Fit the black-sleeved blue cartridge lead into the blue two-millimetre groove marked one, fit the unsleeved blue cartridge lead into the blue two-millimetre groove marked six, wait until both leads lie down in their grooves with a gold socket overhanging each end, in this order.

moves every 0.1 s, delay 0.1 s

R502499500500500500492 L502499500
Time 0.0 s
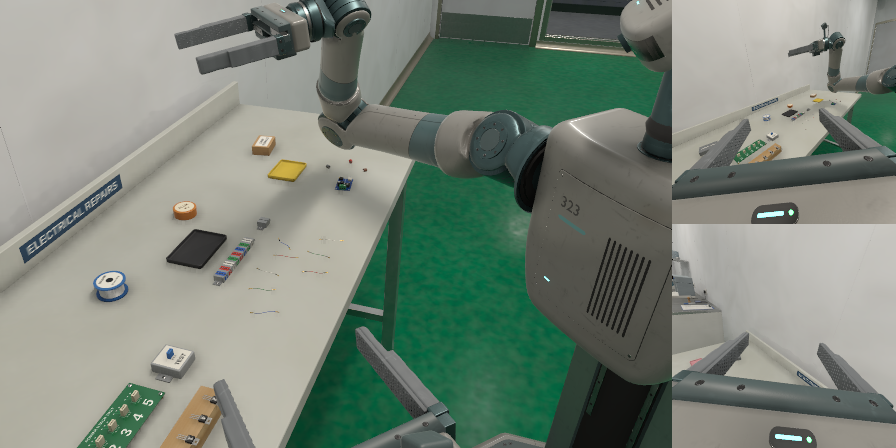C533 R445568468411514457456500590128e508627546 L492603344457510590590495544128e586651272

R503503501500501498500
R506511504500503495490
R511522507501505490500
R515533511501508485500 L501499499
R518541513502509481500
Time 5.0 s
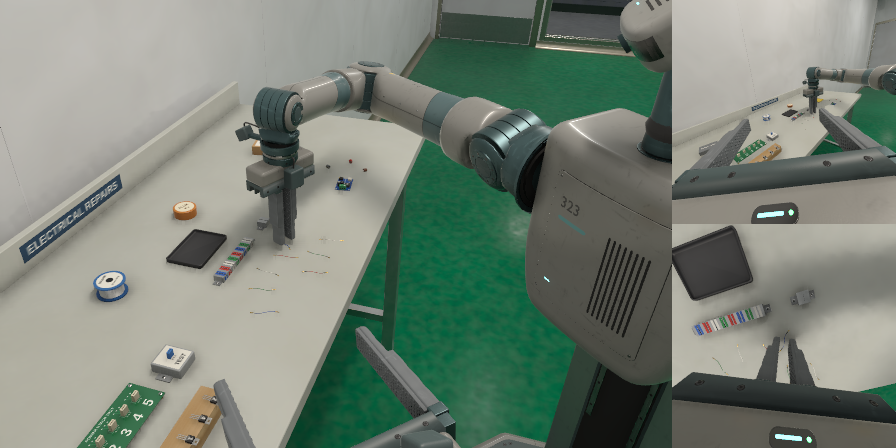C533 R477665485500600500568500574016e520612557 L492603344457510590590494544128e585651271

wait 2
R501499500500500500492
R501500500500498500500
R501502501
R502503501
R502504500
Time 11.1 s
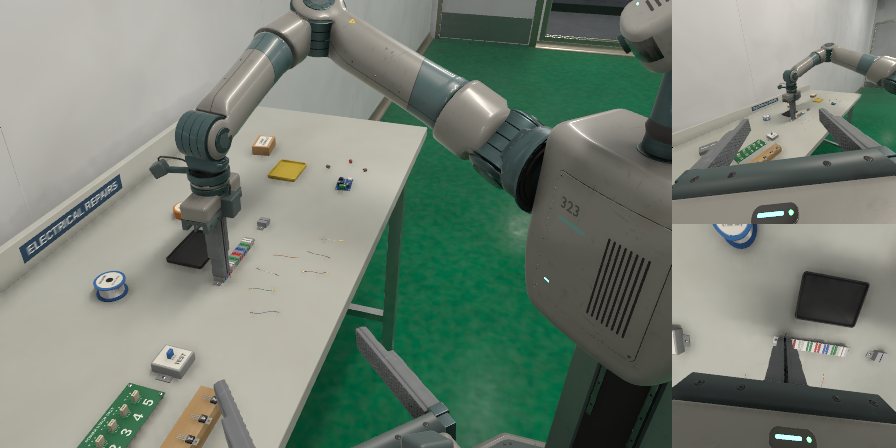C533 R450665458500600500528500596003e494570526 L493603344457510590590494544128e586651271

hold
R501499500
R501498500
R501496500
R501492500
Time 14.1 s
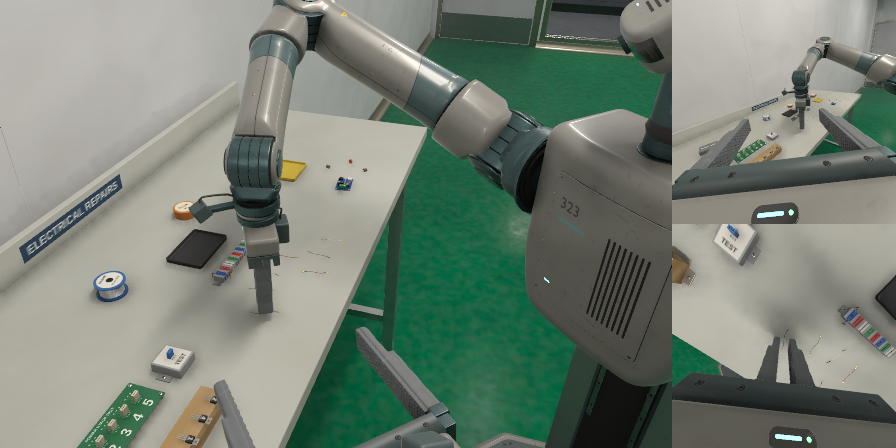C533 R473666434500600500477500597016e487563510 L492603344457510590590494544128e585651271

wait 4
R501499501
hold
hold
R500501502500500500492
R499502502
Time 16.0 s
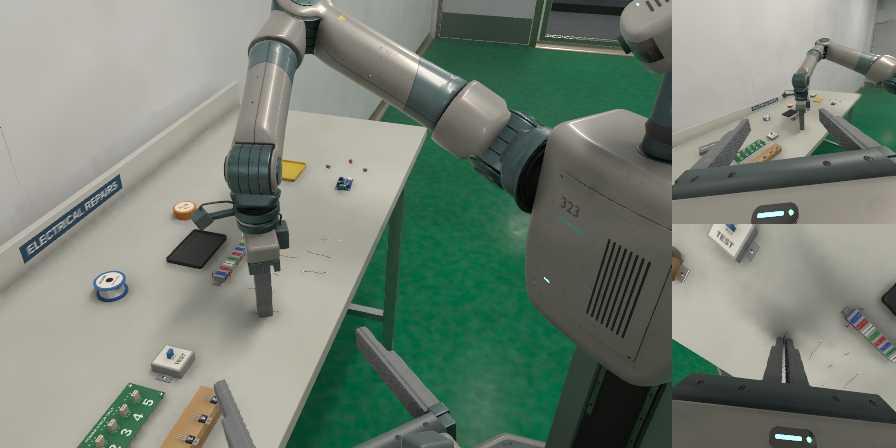C533 R472668435500600500477500597006e487564511 L493603344457510590590494544128e585651271

hold
hold
hold
hold
R501499500
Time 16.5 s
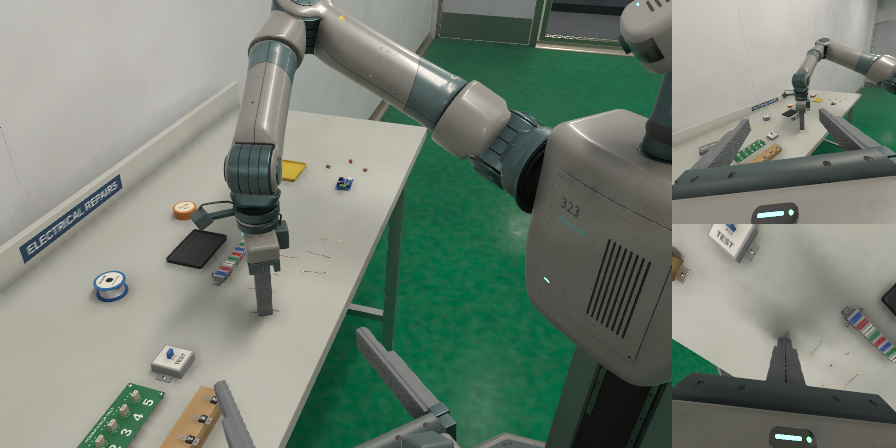C533 R472668435500600500477500597000e487564511 L493603344457510590590494544128e585651271

R501497500
R500491504
R498484508
R494480520500505500500
R489479532500511500500
R486482542500517500500e521512541
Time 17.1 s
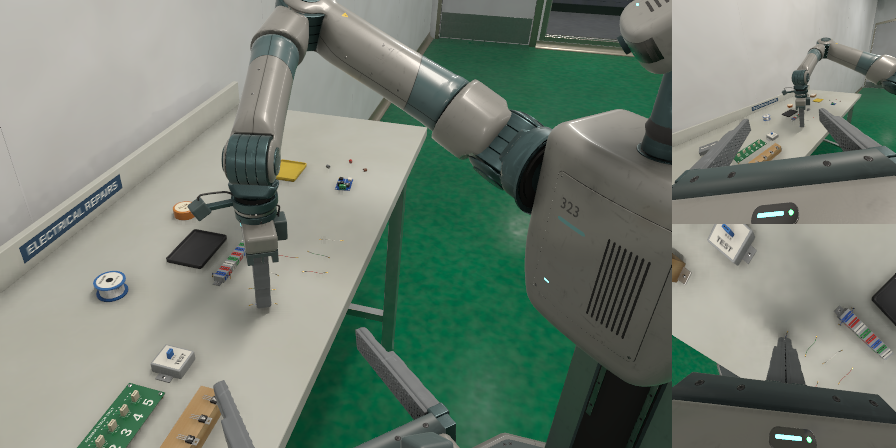C533 R471663439500600500479500598000e491564517 L493603344457510590590494544128e585651271

R484487548500520500500
R483492550500521500500
R482495550501521500500
R482498550501521500500
R483501550501521500500
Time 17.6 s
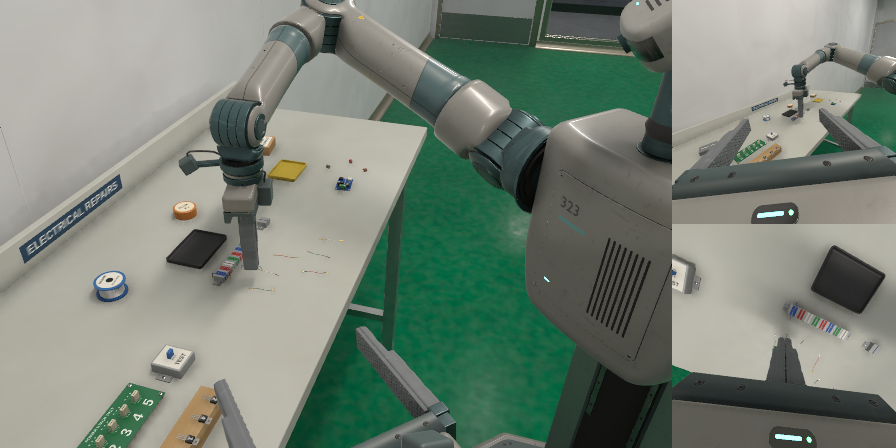C533 R463659459500600499508501600000e501573535 L493603344457510590590494544128e586651271

R484504545501517501500
R487507538501513501500
R491508527
R494509517501504500500
R498507509
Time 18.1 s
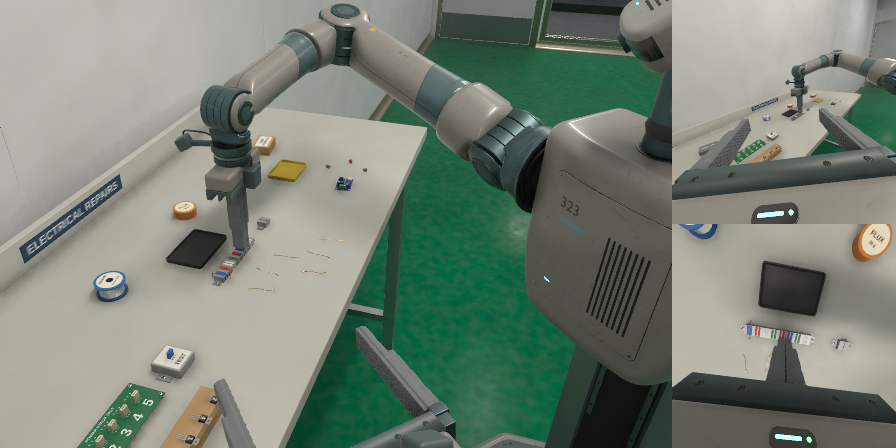C533 R457661475500600499529501596000e507581544 L492603344457510590590494544128e586651271

hold
hold
hold
R501498500
hold
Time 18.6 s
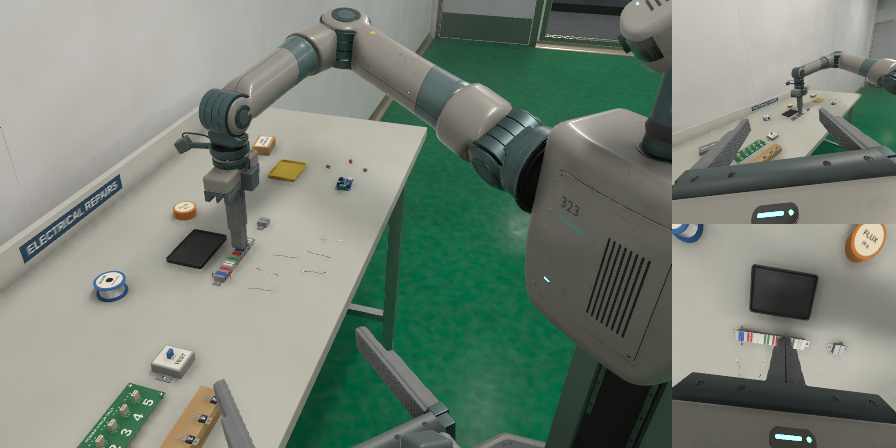C533 R456663477500600500529500596000e507582544 L492603344457510590590494544128e585651271

hold
R501498499
hold
hold
hold
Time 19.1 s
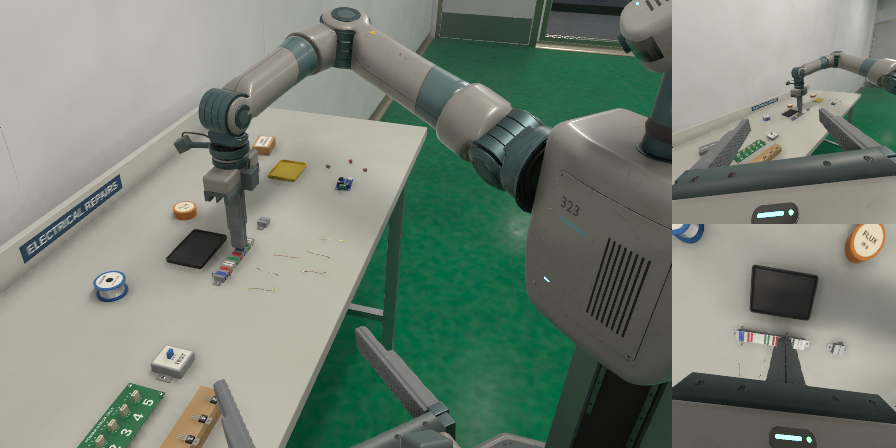C533 R456663477500600500529500596000e507582544 L492603344457510590590494544128e586651271

hold
hold
R502500499
R502501499
R502502499
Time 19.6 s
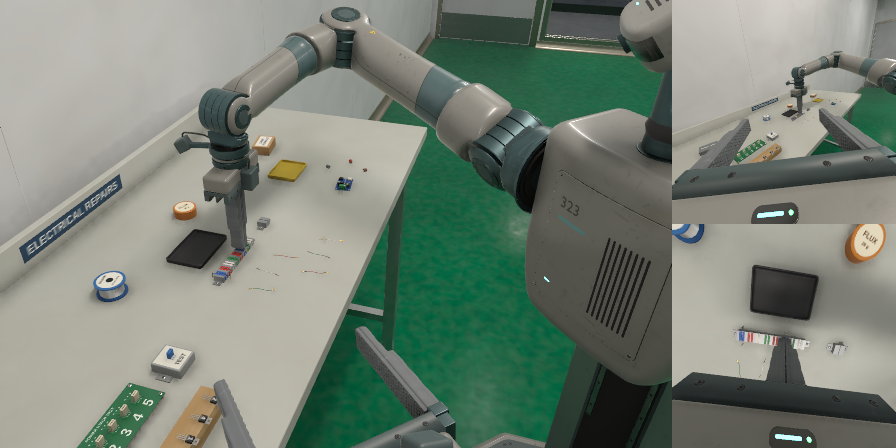C533 R456663477500600500529500596000e507582544 L492603344457510590590494544128e586651271

R502503499
R502503499
R502503499
hold
R501500500
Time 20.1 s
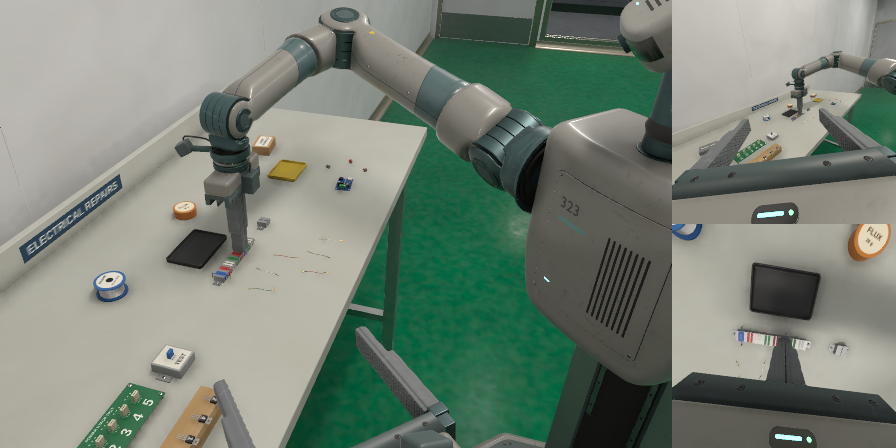C533 R456665476500600500529500596000e506582544 L492603344457510590590494544128e586651271

hold
hold
hold
hold
R502499500
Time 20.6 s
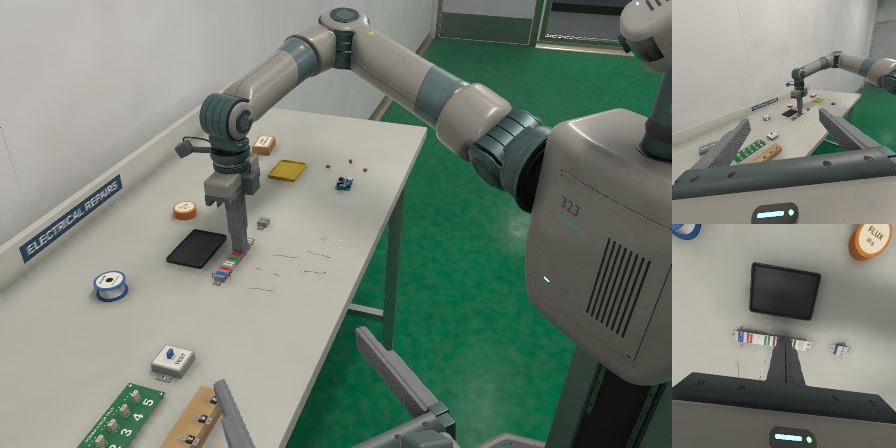C533 R456665476500600500529500596000e506582544 L492603344457510590590494544128e586651271

hold
hold
hold
R502499500500501500507
hold
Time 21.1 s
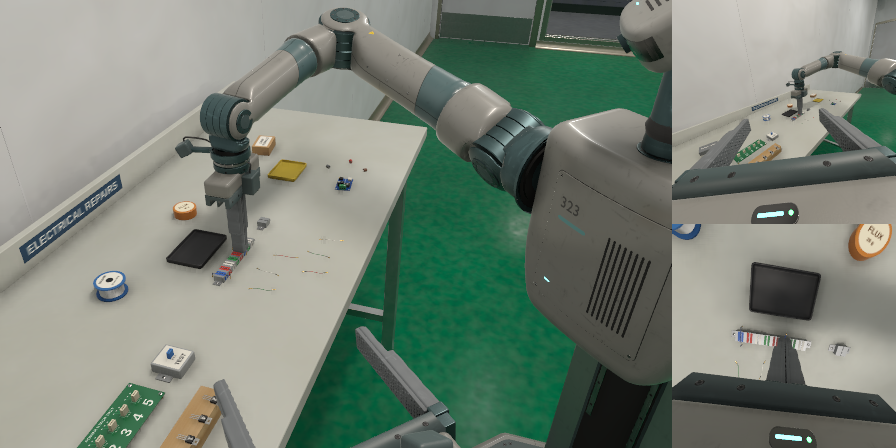C533 R456665477500600500529500596000e506582544 L492603344457510590590494544128e586651271

hold
hold
hold
hold
R501497500e498501499
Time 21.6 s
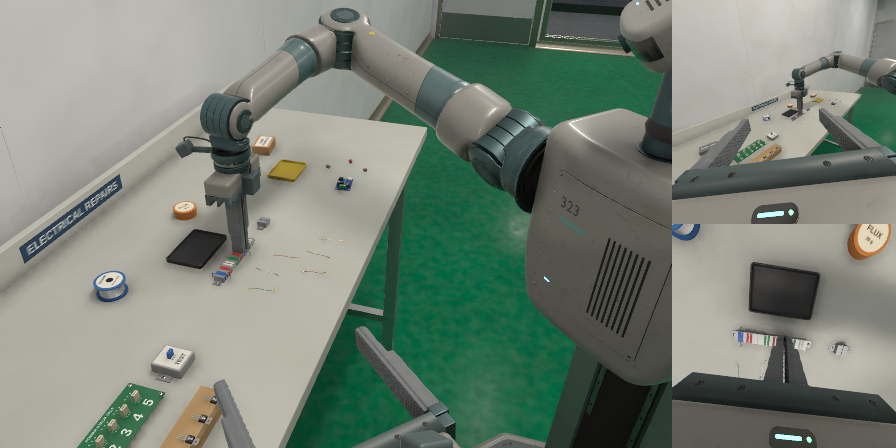C533 R456665477500600500530500595004e506582544 L492603344457510590590494544128e586651271

R501493500
R501489499500500500522
R501487499
R501486499
R501488500
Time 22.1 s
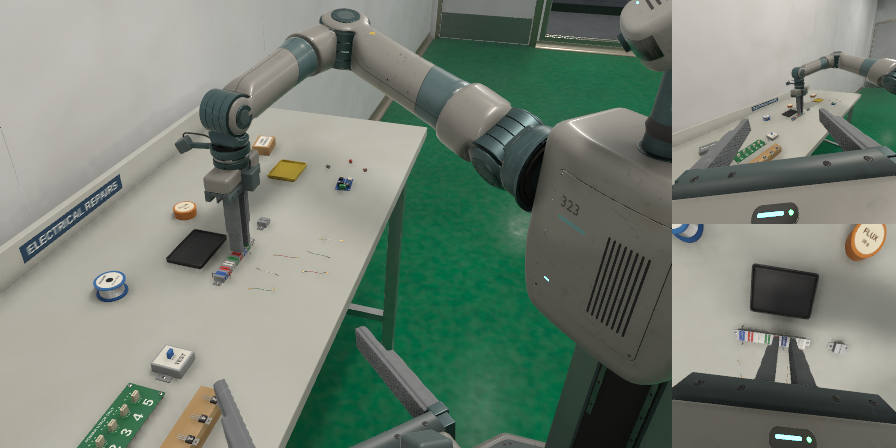C533 R456662476500600500530500595026e507582544 L492603344457510590590494544128e586651272

R501490500
hold
hold
R502498500
hold
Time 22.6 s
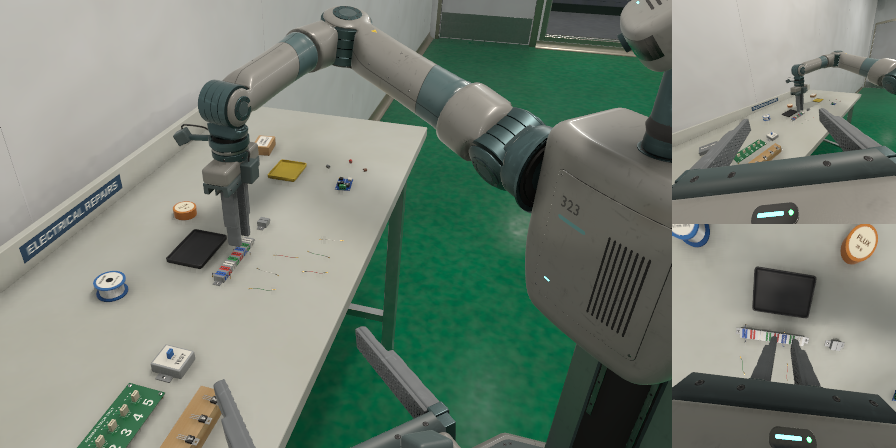C533 R456659477500600500530500595026e507581544 L492603344457510590590494544128e586651272

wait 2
R500495500501500504524
R500490500502500508540
R500483500504499513540
R501479500505499516540
R503477499506500518533
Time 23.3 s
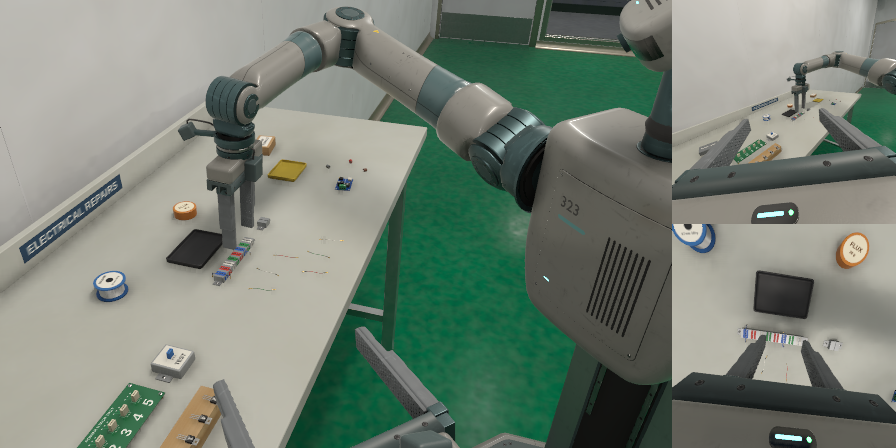C533 R456656477490600503530500596080e509582547 L492603344457510590590494544128e586651272

R505477498507500519528
R508477497507500520500
R510478497507499520505
R512480496506500519500
R513482496506500518500
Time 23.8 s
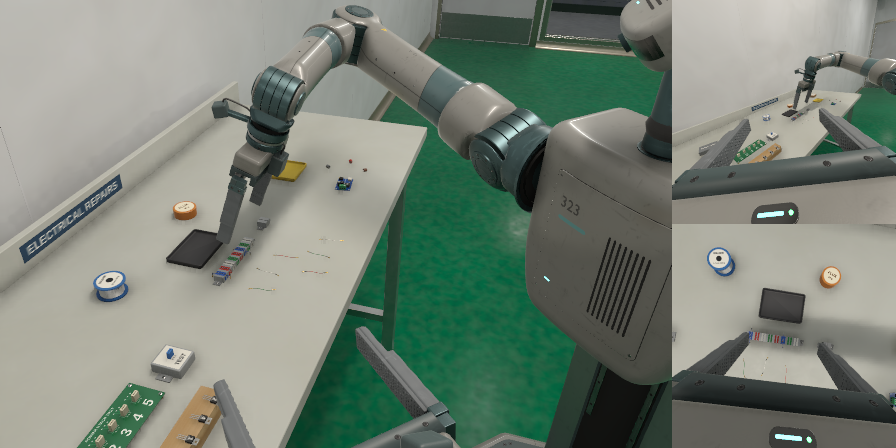C533 R458647476462592511529500596128e512581548 L492603344457510590590494544128e586651272

R511485496505500516500e498489495
R509488497504500512500e497491494
R506492498503500507500
hold
hold
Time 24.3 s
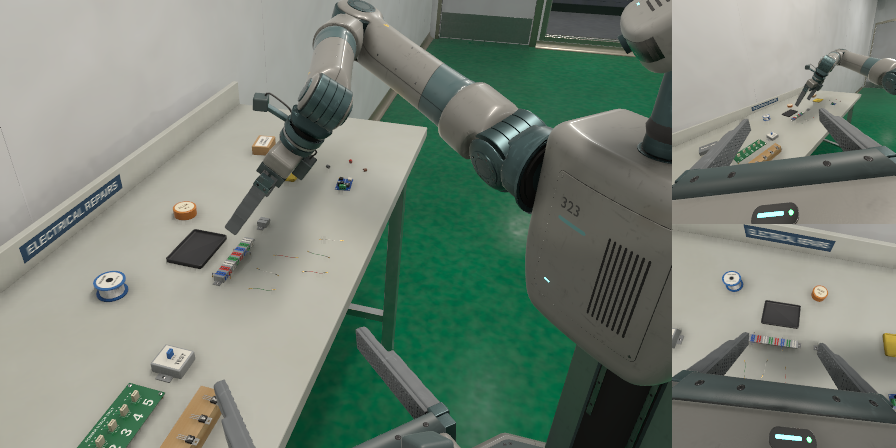C533 R462641475446582517529500596128e511578547 L492603344457510590590494544128e585651271

hold
hold
hold
R501499500
hold
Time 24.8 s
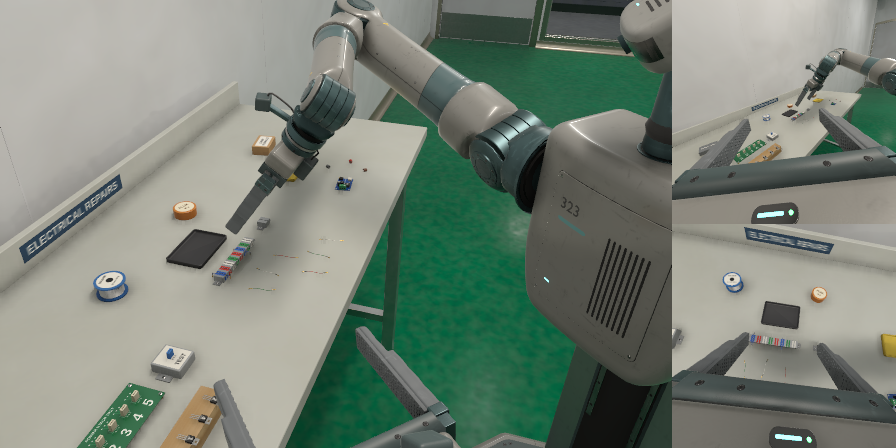C533 R462641475446582517529500596128e511578547 L492603344457510590590494544128e585651271

hold
hold
hold
hold
hold
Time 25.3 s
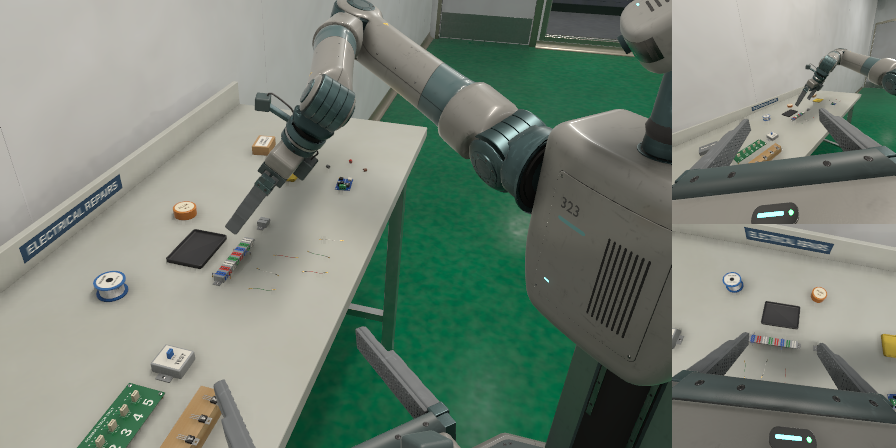C533 R462641475446582517529500596128e511578547 L492603344457510590590494544128e585651271

hold
hold
hold
hold
hold
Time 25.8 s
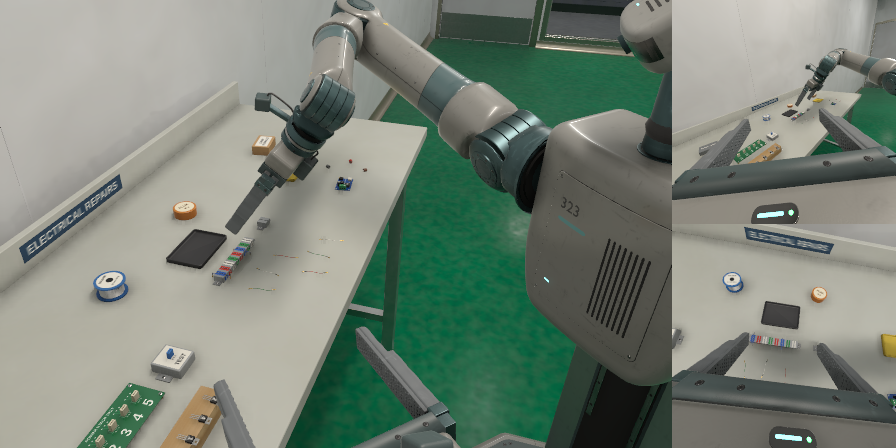C533 R462641475446582517529500596128e511578547 L492603344457510590590494544128e585651271

done
